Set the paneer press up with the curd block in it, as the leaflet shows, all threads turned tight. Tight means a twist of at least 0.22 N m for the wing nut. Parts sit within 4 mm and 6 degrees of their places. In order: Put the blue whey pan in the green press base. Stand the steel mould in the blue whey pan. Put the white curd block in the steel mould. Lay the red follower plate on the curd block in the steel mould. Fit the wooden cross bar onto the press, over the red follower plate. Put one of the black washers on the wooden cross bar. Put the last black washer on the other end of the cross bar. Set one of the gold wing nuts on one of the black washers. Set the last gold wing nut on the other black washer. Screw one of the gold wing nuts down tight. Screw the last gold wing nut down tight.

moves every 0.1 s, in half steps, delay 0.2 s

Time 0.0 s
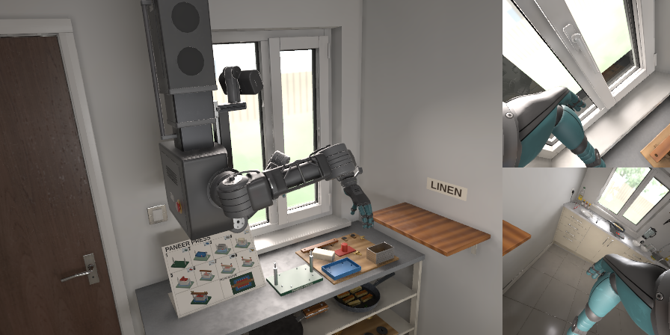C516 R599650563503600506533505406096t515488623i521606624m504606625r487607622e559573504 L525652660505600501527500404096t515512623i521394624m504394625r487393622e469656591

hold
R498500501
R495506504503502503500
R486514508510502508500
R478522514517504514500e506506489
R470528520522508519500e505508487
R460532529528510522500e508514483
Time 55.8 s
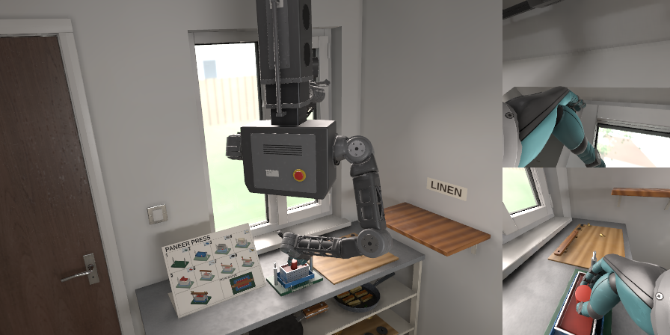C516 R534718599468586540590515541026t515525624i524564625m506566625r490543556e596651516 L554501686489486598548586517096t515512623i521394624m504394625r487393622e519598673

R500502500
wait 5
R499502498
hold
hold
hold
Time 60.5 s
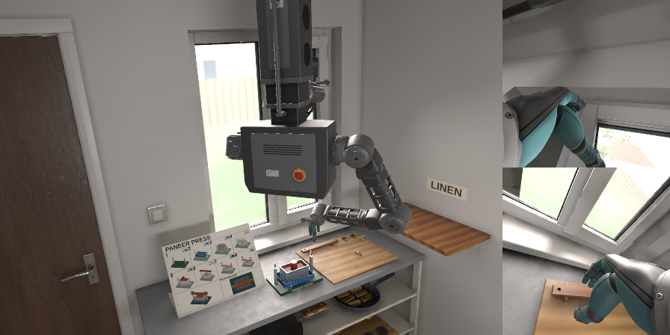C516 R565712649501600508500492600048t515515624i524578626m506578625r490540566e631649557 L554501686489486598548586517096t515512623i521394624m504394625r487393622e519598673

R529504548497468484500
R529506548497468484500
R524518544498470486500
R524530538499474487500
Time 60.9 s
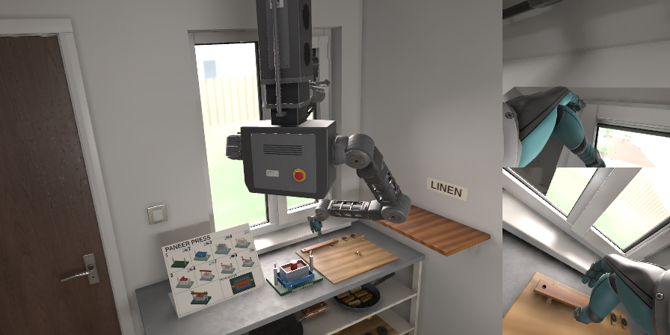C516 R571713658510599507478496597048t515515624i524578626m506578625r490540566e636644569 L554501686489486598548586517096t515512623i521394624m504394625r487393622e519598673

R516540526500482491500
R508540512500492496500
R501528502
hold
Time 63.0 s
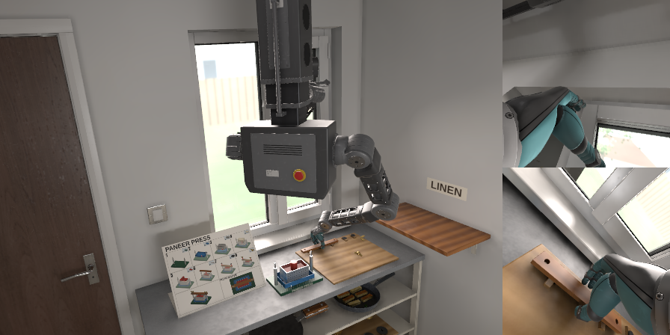C516 R576735667519598509458500591037t515521625i524572626m506573625r490540566e629645579 L554501686489486598548586517096t515512623i521394624m504394625r487393622e519598673

Rt500504499i499496499m500499500
Rt502516495i499492497m500496497r500501498
Rt503527491i498488496m499491496r500500497
Rt503529490i498485495m499488495r500500497
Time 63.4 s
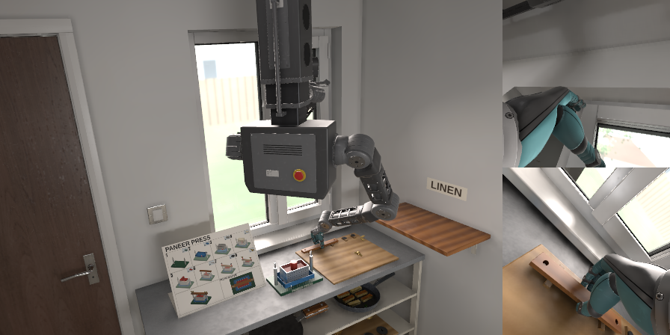C516 R576735667519598509458500591025t515525625i524565626m506565626r490540566e629645579 L554501686489486598548586517096t515512623i521394624m504394625r487393622e519598673

Rt503528490i498484495m499487495r500500497
Rr500500497
Rr500500497
R500496500r500500497
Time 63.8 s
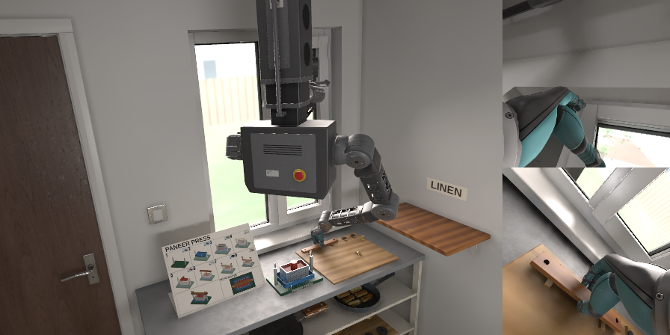C516 R576735667519598509458500591022t515528624i524565626m506565625r490540563e629645579 L554501686489486598548586517096t515512623i521394624m504394625r487393622e519598673

R500486500
R497474499r500501497
R479470492
R457472482
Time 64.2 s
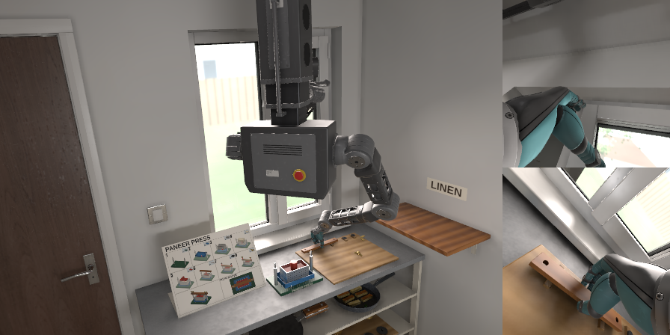C516 R576734666519598509458500591022t515528624i525564626m506565625r490540559e630645578 L554501686489486598548586517096t515512623i521394624m504394625r487393622e519598673

R432474467t504528490r500501499
R417472459e475516489
R416470446e475518485
R424468436e480518476
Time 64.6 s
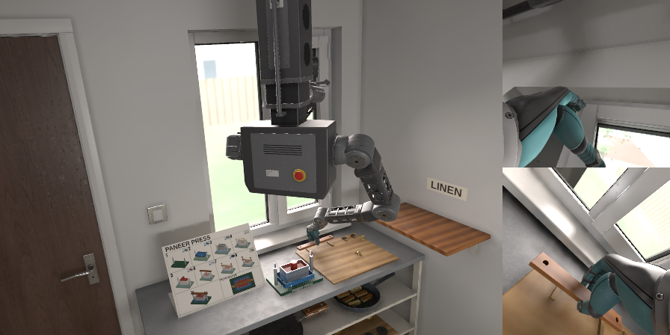C516 R570728664519598509458500591022t515528624i525564626m506565625r490541557e629646576 L554501686489486598548586517096t515512623i521394624m504394625r487393622e519598673

R439468420e491516465
R449466413e498512457
R461464410e501510453
R464464407e503508453
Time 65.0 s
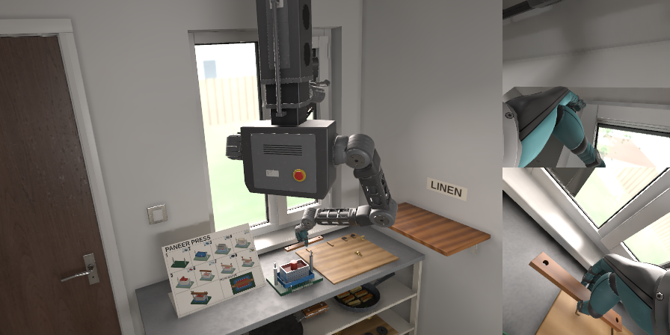C516 R553722651519598509458500591022t515528624i525564626m506565625r490542556e625650571 L554501686489486598548586517096t515512623i521394624m504394625r487393622e519598673

R466464406e501508453
R464464407e496508453
R464464407e493506455
R464464407i497484495r500501499e491506456
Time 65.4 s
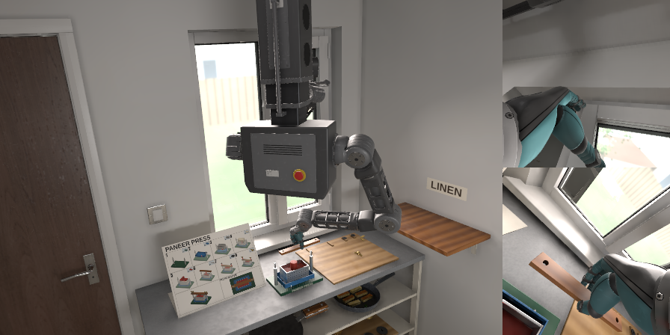C516 R544714631519598509458500591022t515528624i525564626m506565625r490542556e626652561 L554501686489486598548586517096t515512623i521394624m504394625r487393622e519598673

R466466410
R468470416
R477488436
R486506460
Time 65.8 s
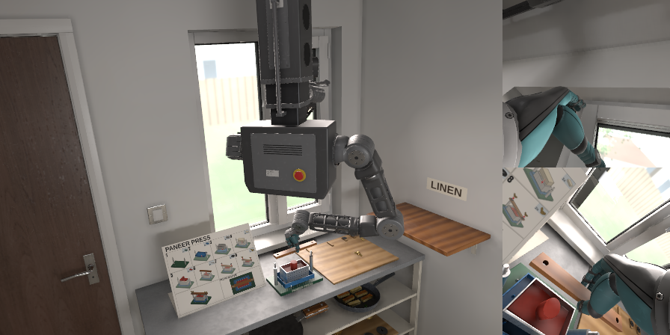C516 R536705609519598509458500591022t515528624i524564626m506565625r490543556e624653551 L554501686489486598548586517096t515512623i521394624m504394625r487393622e519598673

R494508483
R498504495
hold
hold
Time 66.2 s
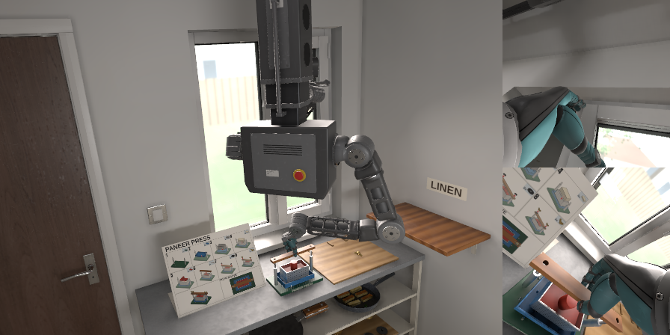C516 R532704599519598509458500591022t515528624i524564626m506565625r490543555e622654545 L554501686489486598548586517096t515512623i521394624m504394625r487393622e519598673

R501504502499500503500
R502510505500502504500
R502514505
R501514502501502502500
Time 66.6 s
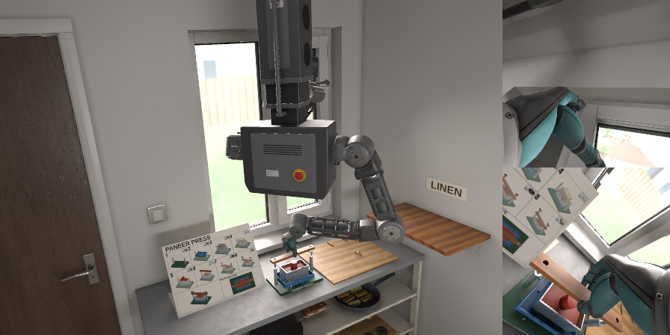C516 R532705599518598509458500591022t515528624i524564626m506565625r490543555e622654545 L554501686489486598548586517096t515512623i521394624m504394625r487393622e519598673

R500514500e502500505
R500516500
R501518502
R500520500
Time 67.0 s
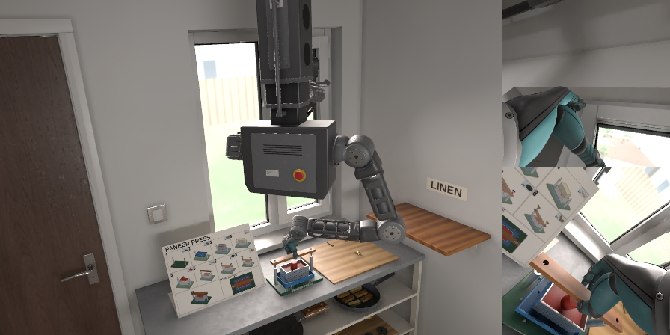C516 R532708599517598509460499591022t515528624i524564626m506565625r490543555e622653546 L554501686489486598548586517096t515512623i521394624m504394625r487393622e519598673

R500522500t505528490i497483494
R498522501
R500516500
hold
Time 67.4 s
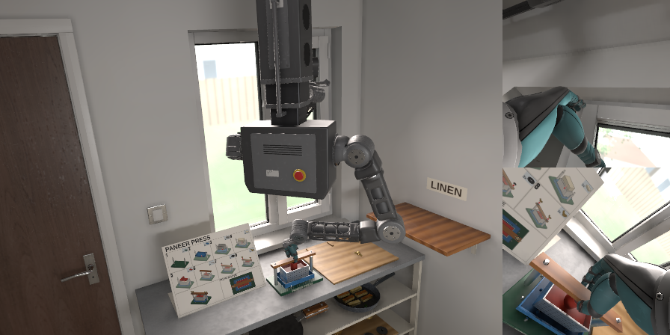C516 R532713600517598509460499591022t515527624i524564626m506565625r490543555e622654546 L554501686489486598548586517096t515512623i521394624m504394625r487393622e519598673

hold
Rt502515496i499492498m500494498
Rt499500500i500499500m500499500
Rt500498500i500502500m500502500
Rt500496500i500504500m500504500
Rt501491500i500512500m500511500r500499503
Ri500511499m500510500r500499505
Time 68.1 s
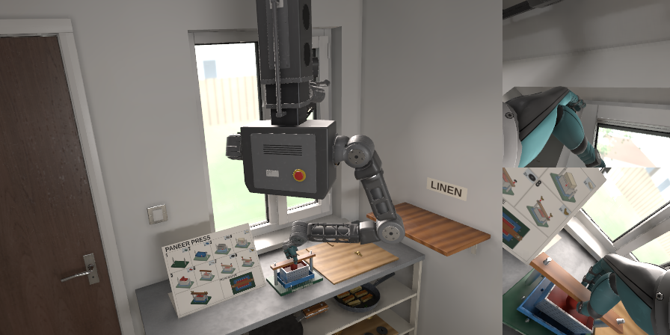C516 R532714600517598509460499591026t515525625i524565626m506566625r490543555e622654546 L554501686489486598548586517096t515512623i521394624m504394625r487393622e519598673

Rt500495500i500506499m500505500r500499505
Rt500500499r500499505
Rt500501500i500499500r500499505
Rr500499504
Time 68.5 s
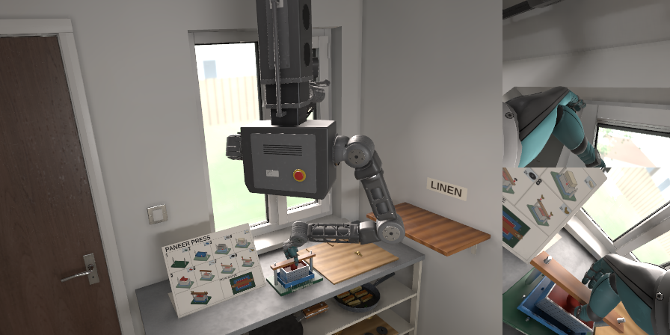C516 R532715600517598509460499591044t515517625i524576625m506576625r490542560e622654546 L554501686489486598548586517096t515512623i521394624m504394625r487393622e519598673

R500494500r500499503
R500486500
R500474500
R500464500
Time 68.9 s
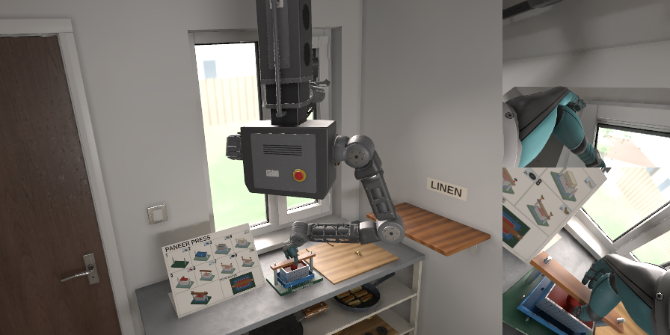C516 R532714600517598509460499591042t515518625i524575625m506575625r490541565e622654546 L554501686489486598548586517096t515512623i521394624m504394625r487393622e519598673

R498460501
R498464501e502498505
R500476500e503498507
R500490500
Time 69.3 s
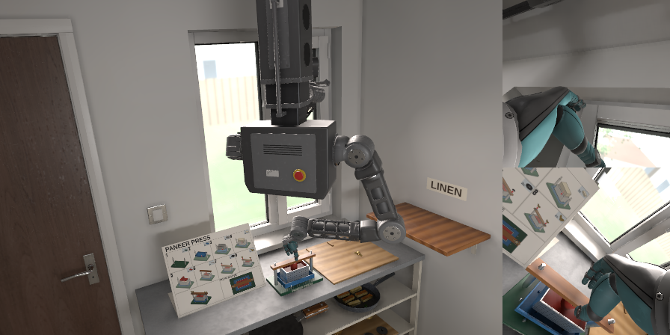C516 R532707600517598509460499591042t515518625i524575625m506575625r490540566e622653545 L554501686489486598548586517096t515512623i521394624m504394625r487393622e519598673

hold
hold
R500500500
R501488502 L504496494
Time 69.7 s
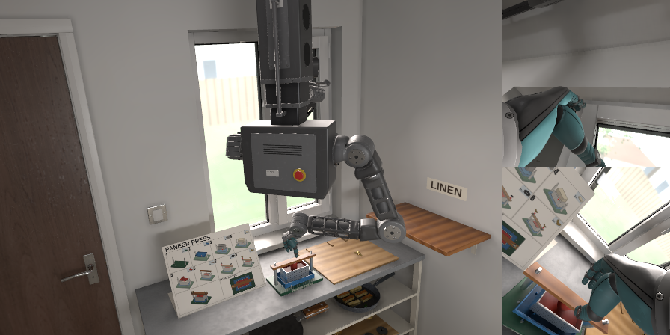C516 R532704600517598509460499591042t515518625i524575625m506575625r490540566e622653546 L554501686489486598548586517096t515512623i521394624m504394625r487393622e519598673

R503468503 L508488483501500497500e509482500
R518458516501508502500 L514482474503500497500e509458505
R542460538501520502500 L517476466502498495500e508444507
R561478556502528504500 L517476464502498495500e509442505
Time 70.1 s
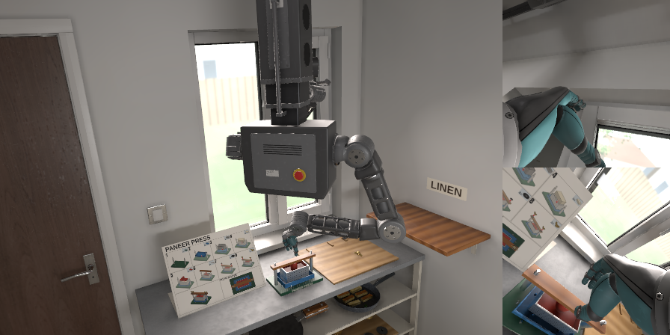C516 R532702600517598509460499591042t515518625i524575625m506575625r490540566e623653546 L555500685489486598548586517096t515512623i521394624m504394625r487393622e520596673

R574504565502532504500 L513480470e504448505
R580522569502534504500e526488504 L509488481501500497500e500464504
R579526572502536504500e520486506
R578524570502536504500e516488506
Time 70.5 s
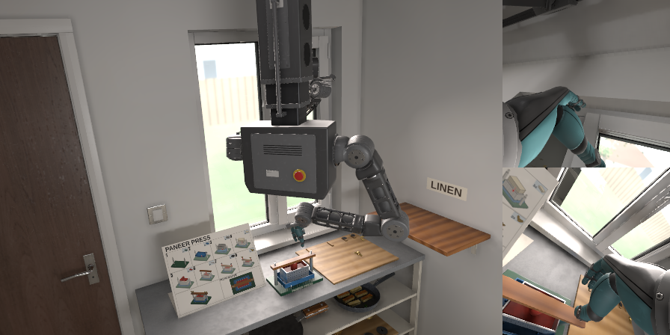C516 R544696610515599507477497597042t515518625i524575625m506575625r490540566e627652547 L558495678487485598551584519096t515512623i521394624m504394625r487393622e522584674

R580526569502536504500e512494508
R580524569502534504500e509496511
R578524570502534504500e507498515
R578524570502536505500e502500519
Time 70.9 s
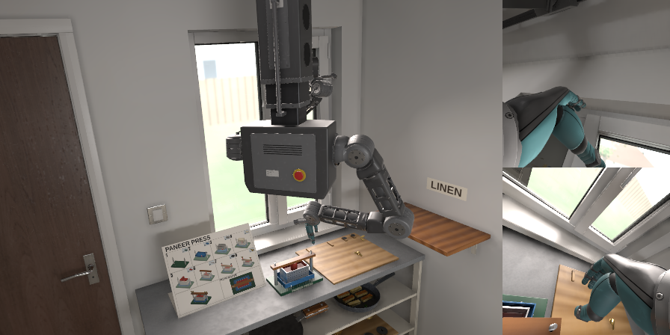C516 R561702625514599503504496600042t515518625i524575625m506575625r490540566e631649548 L559494677487485598552583520096t515512623i521394624m504394625r487393622e522582674

R578524570502536505500e498500521
R578524570502534504500e494502525
R578524570502534504500e492502530
R577522568502534504500e491504533 L500500500
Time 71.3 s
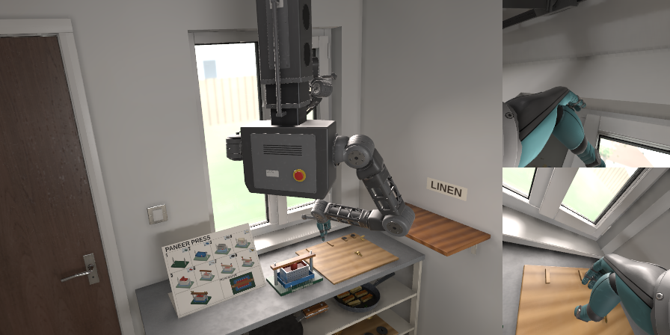C516 R578707640510599501530496595042t515518625i524575625m506575625r490540566e632649552 L559494677487485598552583520096t515512623i521394624m504394625r487393622e522582674

R576522564502534504500e489504534
R562518555503528503500e488504532
R548514542503522501500e490502526
R529510526500514500500
